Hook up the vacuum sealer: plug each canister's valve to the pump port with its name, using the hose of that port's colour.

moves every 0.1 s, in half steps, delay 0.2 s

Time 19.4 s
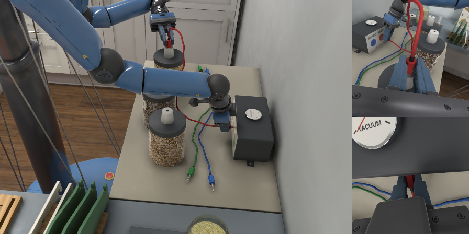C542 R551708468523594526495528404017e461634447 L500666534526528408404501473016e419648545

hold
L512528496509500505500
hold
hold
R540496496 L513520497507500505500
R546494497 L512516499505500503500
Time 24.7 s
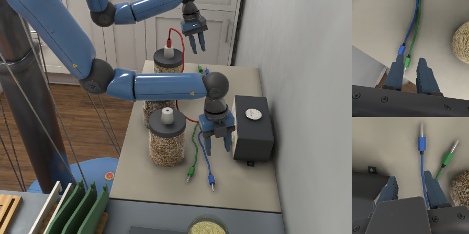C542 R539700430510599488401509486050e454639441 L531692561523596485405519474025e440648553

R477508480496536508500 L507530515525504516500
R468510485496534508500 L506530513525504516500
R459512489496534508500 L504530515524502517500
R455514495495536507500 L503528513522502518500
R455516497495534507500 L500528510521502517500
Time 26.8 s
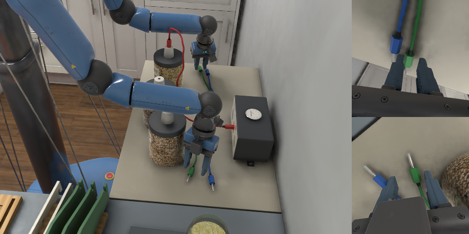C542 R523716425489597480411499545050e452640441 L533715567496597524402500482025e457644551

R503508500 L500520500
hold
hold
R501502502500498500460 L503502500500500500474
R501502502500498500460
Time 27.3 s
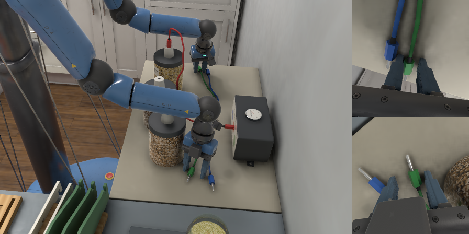C542 R523718425489597480411499545049e453639441 L532718566496597524402500482025e457644551

R501502502500500500460
R500502500500500500460 L501502502
hold
hold
hold
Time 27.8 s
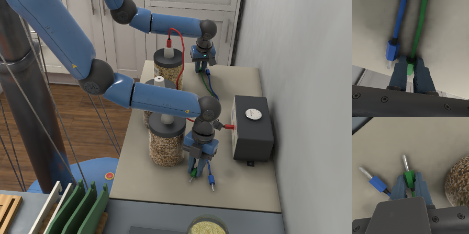C542 R523718425490597480411500545017e452640441 L533718567496597524402500482016e457644551

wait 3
R500494500500498500500 L500494500
R503486500500494503500 L500484500499500498500
R507472499500488503500 L502464499495500497500
R509460498498482501500 L501450494491500495500
R510456500497478502500 L501440492487498490500
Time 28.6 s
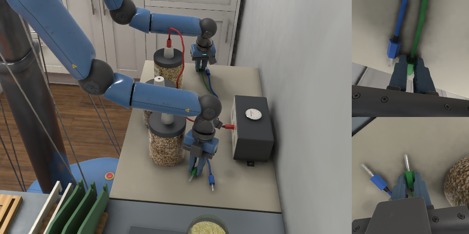C542 R525714425490597479408499538017e452640441 L533713566497598521402501482016e456644551

R514454502498474504500 L501434489482496486500
R518454504498468504500 L501424482476496486500
R519458505498466504500 L503416475474496483500
R520464510497466505500 L502414463472496484500
R520470512497464505500 L500414452472496487500
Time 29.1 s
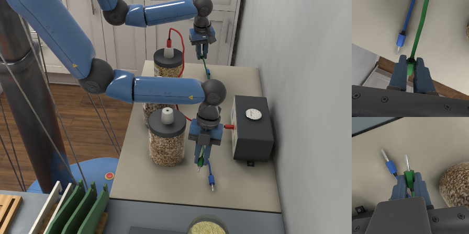C542 R528703426493597475401497514017e453639442 L533695562510599504403510478016e449646552

R518478514498464504500 L497420441473496488500
R516484518498466504500 L494426434474496487500
R516490520498466504500 L493430427476496489500
R515496522498464504500 L492434422475498491500
R513502523498464504500 L491436421475498491500
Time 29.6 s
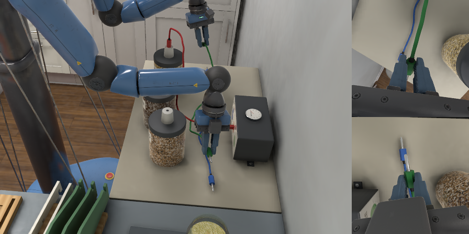C542 R534697430498596471402492481017e455638445 L532673545522595480406516471016e445647552

R513506526497464505500 L489438422474498490500
R511508527497464505500 L488438420474496490500
R508510527498466504500 L485438420475496491500
R505512529498466504500 L482440420474498493500
R505514529498464504500 L481442418473498491500
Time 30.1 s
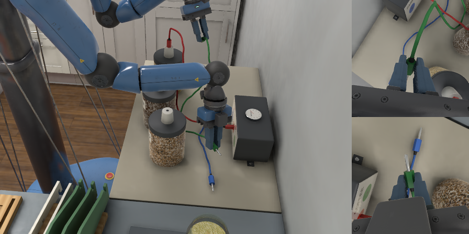C542 R537700438504595469417486446017e455638448 L529654521532585458408517464016e443647550

R505514529498464504500 L476446417473498491500
R504516528498466504500 L470450417473496491500
R501516527498466504500 L463454417470496491500
R501516527498464504500 L454462419470498491500
R501514524498464504500 L443474425470498491500
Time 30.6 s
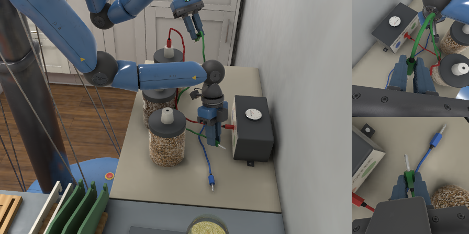C542 R538704445510595469437482424017e453639450 L522641500539570441411514458016e436648548

R501514524498464504500 L434488432467496490500
R503512523498464504500 L428506447465496492500
R503510520497466505500 L426524461465496492500
R504508518497466505500 L435544480467498493500
R506506513498466504500 L451560496469498494500
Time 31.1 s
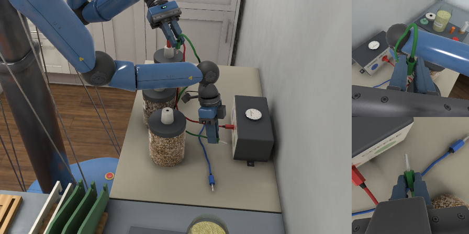C542 R539708451516594472467478408017e452639452 L504640484547546425413508451016e410647558

R506506511500472503500 L470558504472498494500
R506504508500478503500 L484548505478498495500
R505502503500484503500 L495532504486498496500
R504500499498490501500 L500518503492498499500
hold
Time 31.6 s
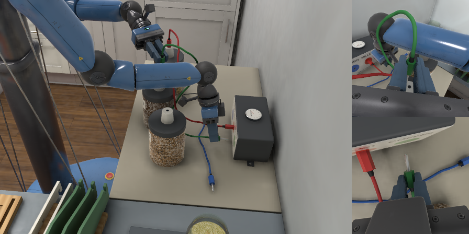C542 R540709454520595475492476403017e452640452 L496654484550526417414500448016e393641565

hold
L499500498
hold
L499500498
R503498495 L495504497499500498500
R509496488500498500500 L488508494
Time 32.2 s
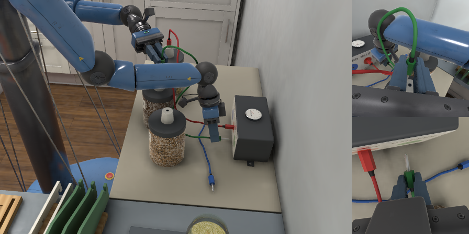C542 R541709454520595475493476403017e452640452 L496655484550524417415499448016e393641565

R514496489 L488512494
R515496493 L491514495499502498500
R515498496 L496514498
R513500497 L498514501
R513500497 L500512500
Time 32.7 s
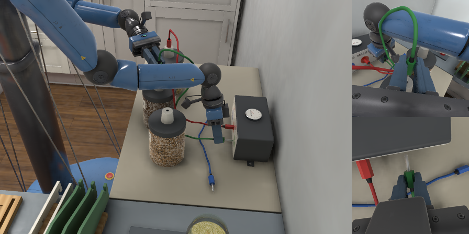C542 R544708451521595475494476403017e455638451 L493658483550523416414500449016e393640567

R512498499 L500512500
R506500501
hold
hold
R507500499 L502506499
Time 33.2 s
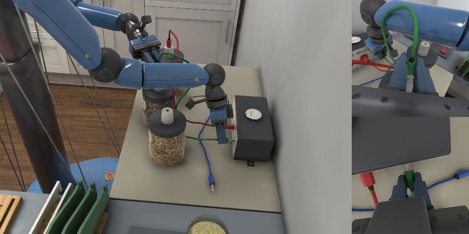C542 R546708451521595475494476403017e457637452 L493661483550523416414500449016e393640567

R516500500502500499500 L502514499
R523498500500500497500 L503520498503500500500
R529498498 L506526498
R532498498499498496500 L508526497502500503500
R534498498501498494500 L508530497
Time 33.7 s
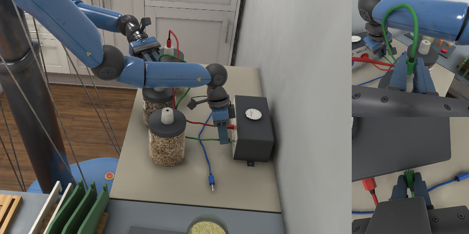C542 R549708451520595475494476403017e461634452 L493663483550523416414500449016e393641567

R542498498 L509538495505500503500
R544498498 L512540496
R540498499499500493500 L512536496
R537498499 L513534494
R537500499501498492500 L513536494
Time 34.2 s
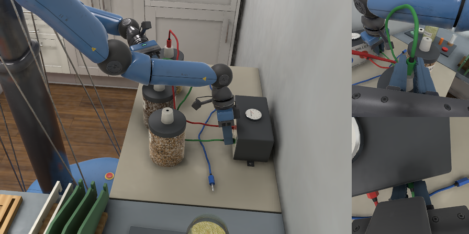C542 R552708451520594474493475403017e466631452 L493666483550522416414500448017e394641566

hold
hold
R524500499501498494500 L508524497
R513500500502498496500 L504514499507500505500
R504500502502498499500 L502506499505500503500
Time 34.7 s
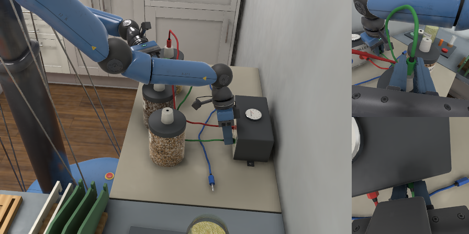C542 R552708451520595475493476403017e465631452 L493666483550522416414500448016e394641566

R497500502 L500500500502500503500
R497500502500498500500 L498498501501500502500
hold
hold
R497500502500500500513 L498498501500500500513
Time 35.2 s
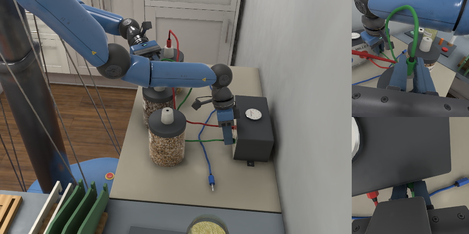C542 R552708451521595475494476403017e463633452 L494666483550523417414500448016e393641567

hold
hold
L498498501
hold
hold
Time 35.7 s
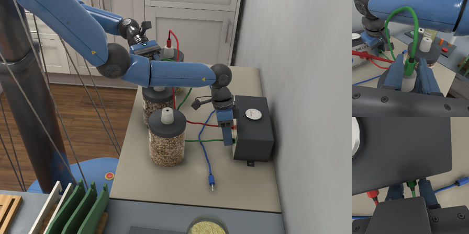C542 R551708451521595475494476403030e462633452 L493665483550523417414500448029e393641567

R500498500 L500500503
R498490501 L495498509
R495480504506498501500 L489494519504502502500
R489468506513498500500 L484488528510504503500
R485462497520498500500 L489472531515506503500
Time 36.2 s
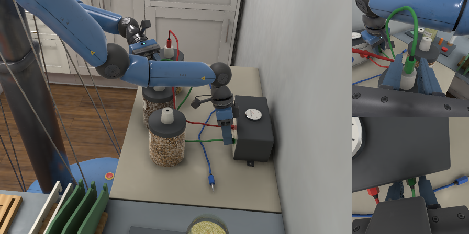C542 R550705452521595478495479402030e461634452 L492664486549525417414500449029e391640567

R482460481527500499500 L499452528524508504500
R480464455527506499500 L520436525529510508500
R477468429525516496500 L541426523530510509500
R479476425519524495500 L564432526533508510500
R483486437509532495500 L579448532535508508500
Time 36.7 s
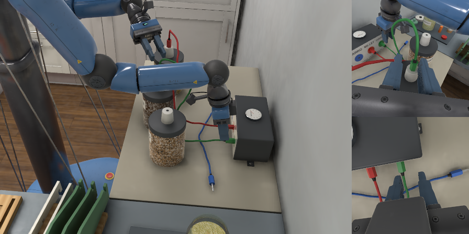C542 R544695440523597499487502401030e452640444 L496649494540547422410506457029e395643558

R490494455502534496500 L587470543535508508500
R492500468498536497500 L589494555533506510500
R494504477498536497500 L582518562533506510500
R494504479498536497500 L570538567533506507500
R493506478496536498500 L557552569531506506500
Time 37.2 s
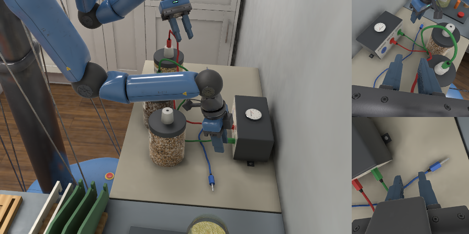C542 R542694430525597493458505409030e447642441 L518645506531571437407510465029e433649549

R493508478498534497500 L546564571531506506500
R492508481499534498500 L539570571531506506500
R491510479499536498500 L533574571529504508500
R492510481499536498500 L529576572529504508500
R492512483500536500500 L526578571529506508500
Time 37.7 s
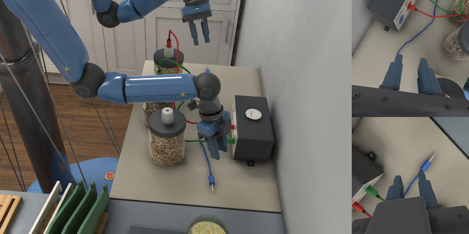C542 R540696424523596483430504428030e447642441 L531663525523588458404513474029e446647550

R492512486498534501500 L524580570529506508500
R492514486498534501500 L522582569529506508500
R492514486498536501500 L520580568527506509500
R490516487498536501500 L520580568529506511500
R493518491500534503500 L519582566531506511500
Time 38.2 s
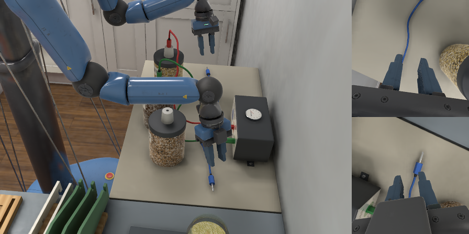C542 R538700420515596475410503456030e449641441 L537685545513597481402510483029e452645552

R494520492500534503500 L514582563531506511500
R495520494498532504500 L511570550529506511500
R495520497498526504500 L506554533526506510500
R498516497498518501500 L502534519519504508500
R496512498500512500500 L500518510514504504500
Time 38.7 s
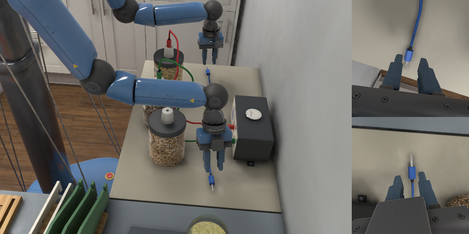C542 R536706418504596471401500485030e455638440 L541705560501600508400502491029e460643552

R497506500500506500500 L500508503507502502500
R500500500500502500500
L500500500
R500500500
hold
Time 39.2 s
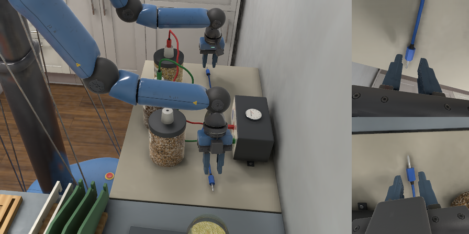C542 R536707418502596471400500491030e456638440 L541708561499599514400500492029e462642551

R498506501500502500500 L500504500
R498514501500504500500 L500514500500502500500
R500522503 L502524499500504500500
R500528503500502500500 L502530499500504500500
R500530503500502500500 L502530499
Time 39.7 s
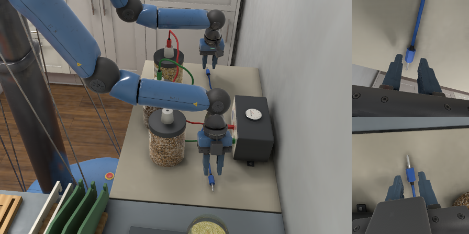C542 R536711418502596471400499493030e457637441 L541711561499599514400500494029e463642551

R500528500 L500528500500502500500
R500524500 L500524500
R500518500 L498518501
R500512500 L498510501
hold
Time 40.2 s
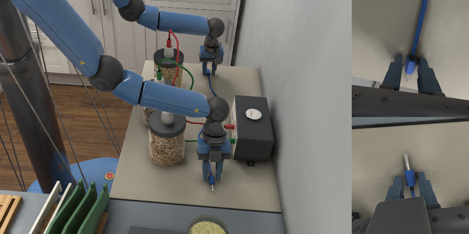C542 R536718419501596471400499494030e460635440 L542718561499599514400500495029e465641551

hold
hold
R498504501500500500470 L502502499500500500470
hold
hold
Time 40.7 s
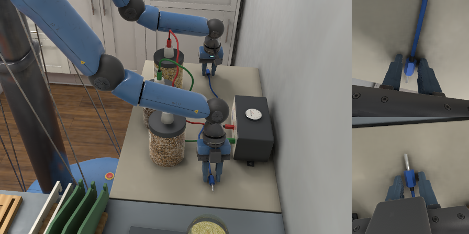C542 R536718419502596470400500494029e460635440 L542719561499599514400500495028e465641551

L500502500
R500504500
hold
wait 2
R502490499502502499500 L502486499500504500500
R501476502503502498500 L502466496500512500500
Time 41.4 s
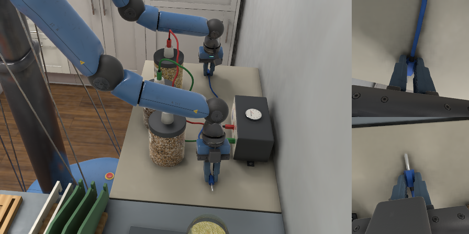C542 R536718419502596471400500494017e460636440 L541719561499599514400500495016e465641551

R499456506511504494500 L504440486499522498500
R495440509517506489500 L503420478499530498500
R490440513522508485500 L501418466499534498500
R486446518523508484500 L501428456498536497500
R485448520526510485500 L504440446496536498500
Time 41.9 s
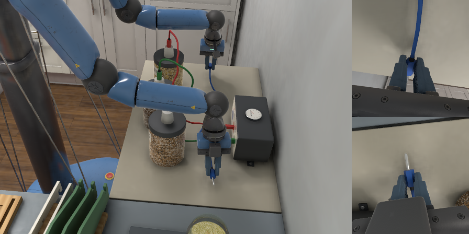C542 R536708420507598480400507498017e451640439 L543704557503599513401501514016e460643550

R482450522526510485500 L506454439497536500500
R480448523527510486500 L505468432497536500500
R479446525529510488500 L503478426496536498500
R476444524529510488500 L502488422498536497500
R473446527531510488500 L500496419498536497500
